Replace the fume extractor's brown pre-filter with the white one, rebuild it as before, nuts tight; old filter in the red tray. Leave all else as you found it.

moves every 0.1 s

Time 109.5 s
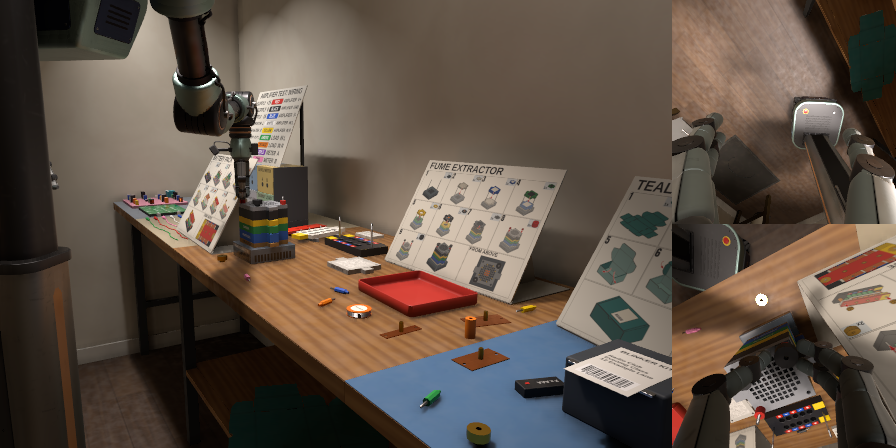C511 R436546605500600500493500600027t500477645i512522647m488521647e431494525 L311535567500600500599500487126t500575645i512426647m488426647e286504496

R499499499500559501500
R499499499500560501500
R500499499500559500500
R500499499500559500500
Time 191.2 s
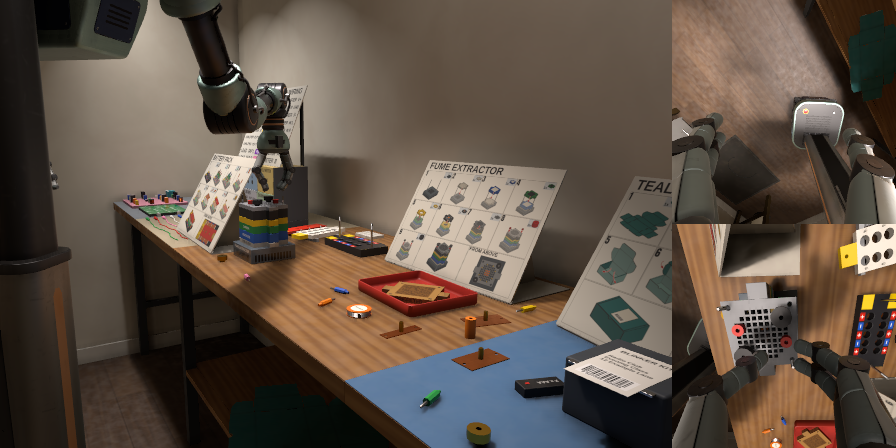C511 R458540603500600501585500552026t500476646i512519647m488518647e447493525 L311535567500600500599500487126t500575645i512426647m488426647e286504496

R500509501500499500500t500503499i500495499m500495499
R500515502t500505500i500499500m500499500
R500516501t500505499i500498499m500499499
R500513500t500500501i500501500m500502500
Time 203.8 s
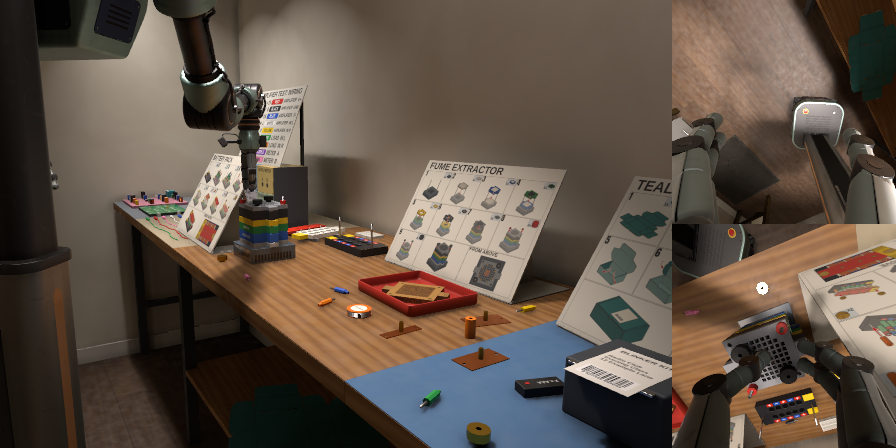C511 R442541607500600500465500594028t500477646i512523647m488522647e435491528 L311535567500600500599500487126t500575645i512426647m488426647e286504496

R510499502500441500500
R510498503500440500500
R510499503500440500500
R511500502500440500500
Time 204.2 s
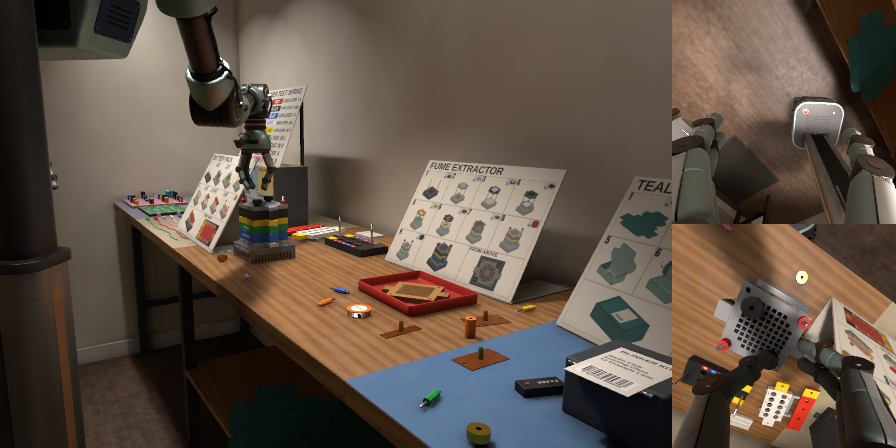C511 R446541609500600500406500534028t500477646i512523647m488522647e438490530 L311535567500600500599500487126t500575645i512426647m488426647e286504496

R510499502501441500500
R510499502501441500500
R510499502500441500500
R510499502500441500500
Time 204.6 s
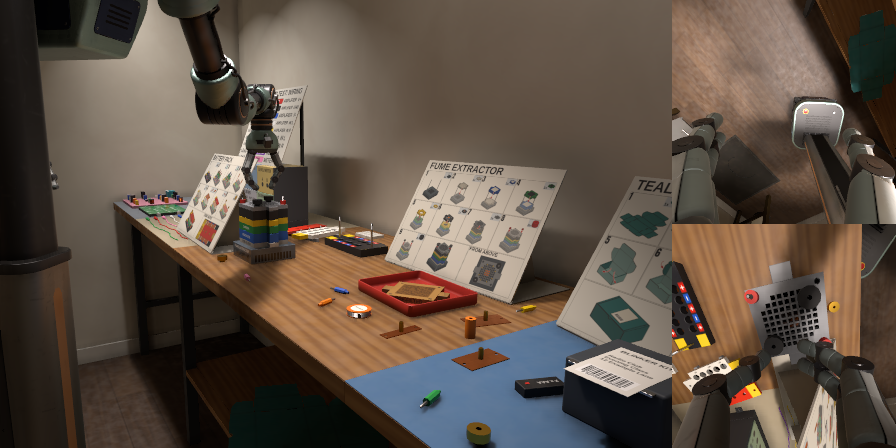C511 R450540610500600500412500452028t500477646i512523647m488522647e441489531 L311535567500600500599500487126t500575645i512426647m488426647e286504496

R510499502500440500500
R509499502500444500500
R506498501500464500500
hold
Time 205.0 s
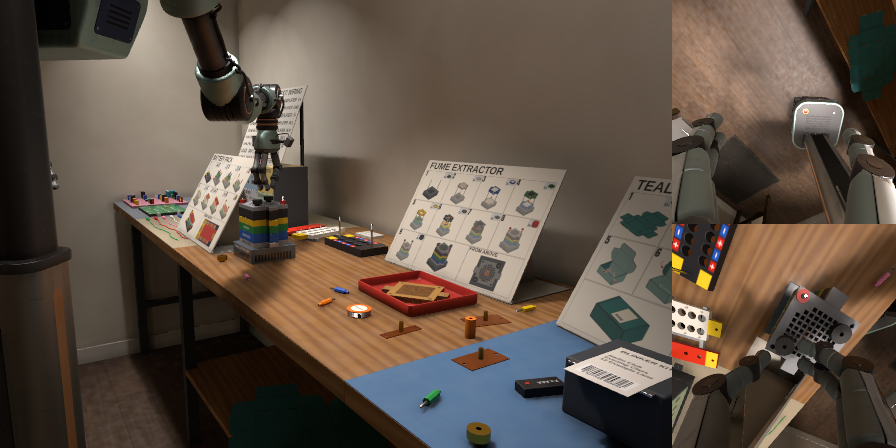C511 R453540611500600500459500409028t500477646i512523647m488522647e443487532 L311535567500600500599500487126t500575645i512426647m488426647e286504496

hold
hold
hold
R500507499
R501514500
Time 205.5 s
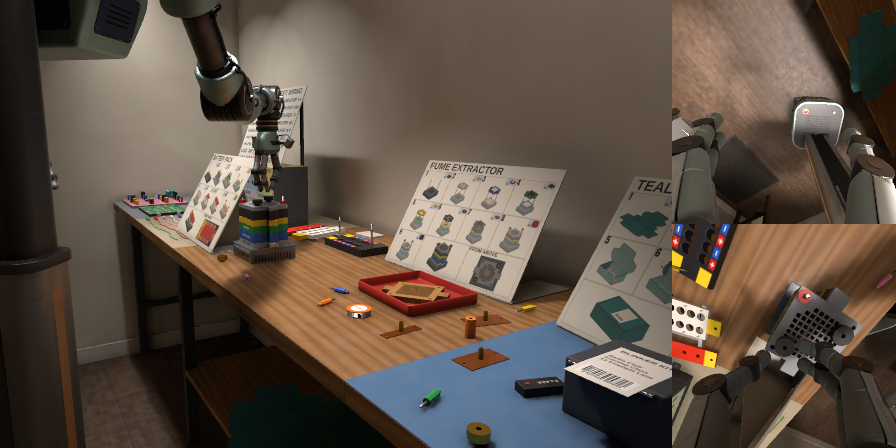C511 R453543611500600500458500409028t500477646i512523647m488522647e443487532 L311535567500600500599500487126t500575645i512426647m488426647e286504496

R501516499
R501513499
R500510498
R500506498
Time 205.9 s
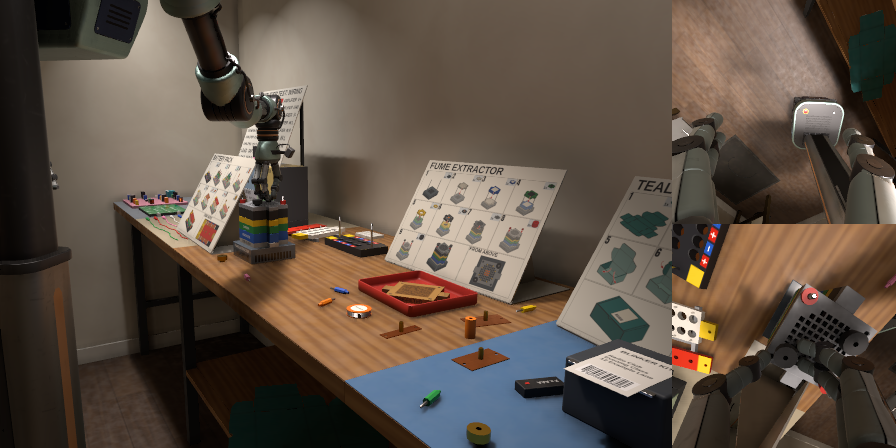C511 R453548612500600500458500409028t500477646i512523647m488522647e443487532 L311535567500600500599500487126t500575645i512426647m488426647e286504496

R500502499
hold
R500499499
Rt500506500i500495500m500494500
hold
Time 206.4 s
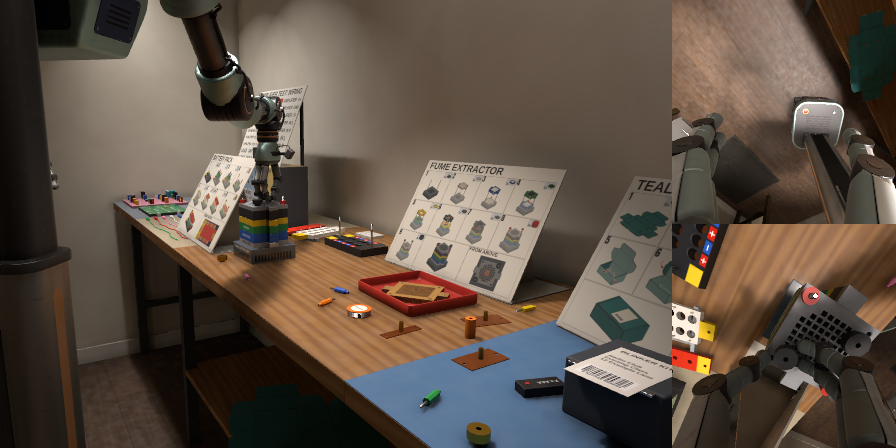C511 R453548612500600500458500409027t500478646i512522647m488521647e443487532 L311535567500600500599500487126t500575645i512426647m488426647e286504496

Rt500506500i500494500m500493500
Rt500505499i500494499m500494499
Ri500498499m500497498
Rt500509496i500495498m500494497
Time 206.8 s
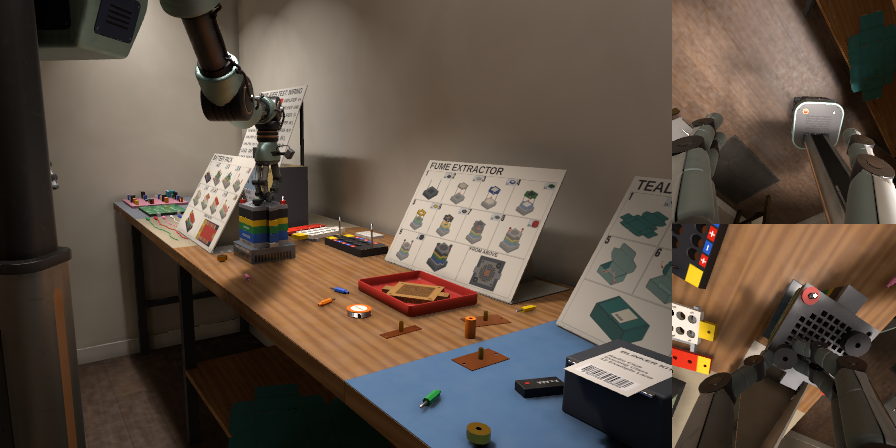C511 R453548612500600500458500409018t500482646i512517647m488517647e443487532 L311535567500600500599500487126t500575645i512426647m488426647e286504496

Rt500514494i500492497m500490496
Rt500515494i500491497m500489496
R500497499t500513495i500490497
R500489499m500488496
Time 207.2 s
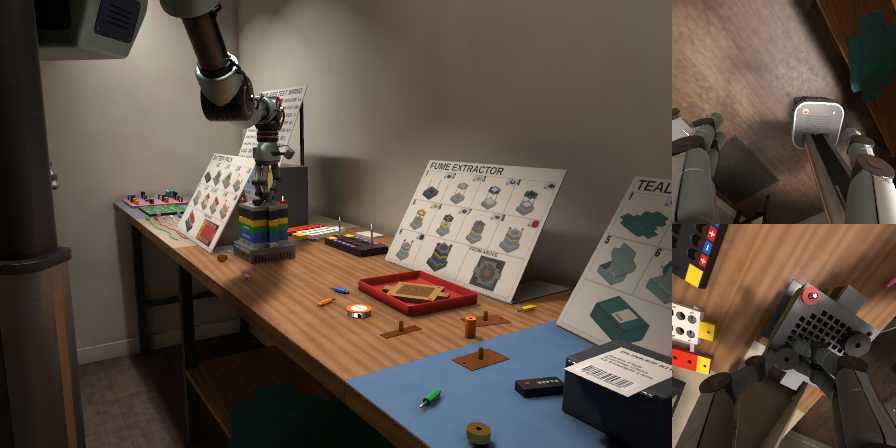C511 R453548612500600500458500409016t500484645i512517646m488517647e443487532 L311535567500600500599500487126t500575645i512426647m488426647e286504496

R499480498501499500500
R494479496501498500500t500508497i500493498m500491498
R487483494500497500500
R479490492500495500500
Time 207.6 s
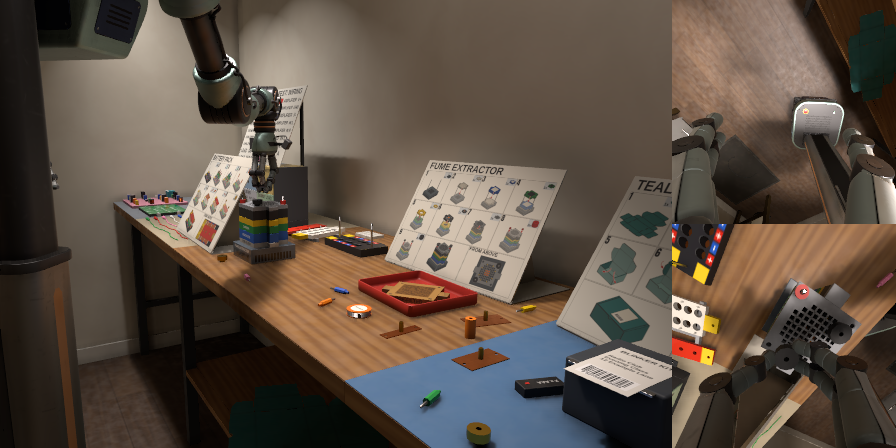C511 R451541611500600500461500408016t500483645i512517647m488517647e442488531 L311535567500600500599500487126t500575645i512426647m488426647e286504496

R474496490500494500500t500509497
R471500488499494500500
R473500490500494500500
R480502492500495500500
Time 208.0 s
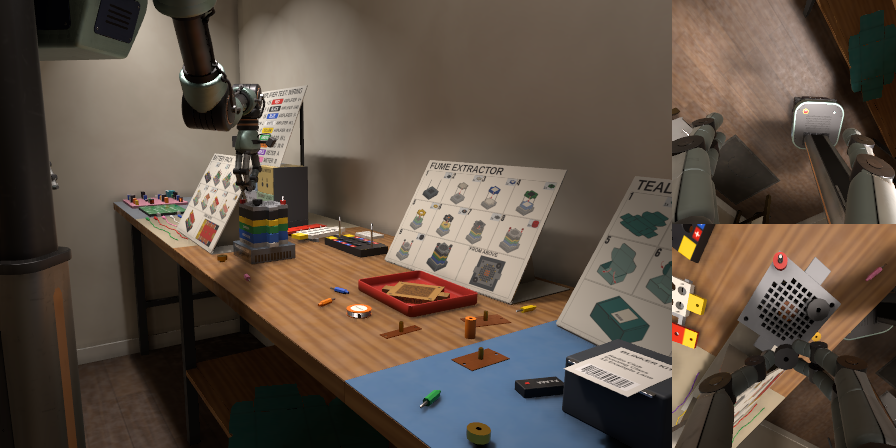C511 R439541607500600500469500405016t500483645i512517647m488517647e434492527 L311535567500600500599500487126t500575645i512426647m488426647e286504496

R489504495
R496503498
hold
hold
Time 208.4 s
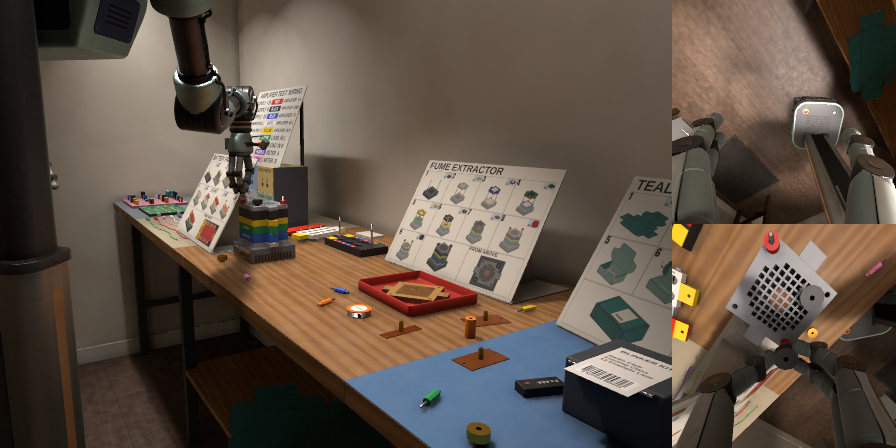C511 R436542606500600500471500404016t500483646i512517647m488517647e431493526 L311535567500600500599500487126t500575645i512426647m488426647e286504496

hold
R500500498
R501501498
R500502498
